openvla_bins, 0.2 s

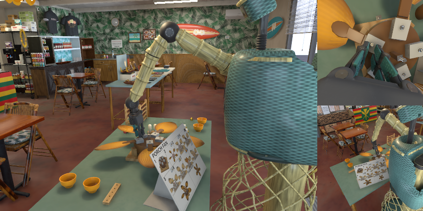R -126 186 1537, 17 88 44, 77 16 -62, 17. Base. Camera 1491, -2 -96 -27

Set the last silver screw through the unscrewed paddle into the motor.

127 117 125 127 117 126 40 128 128 128
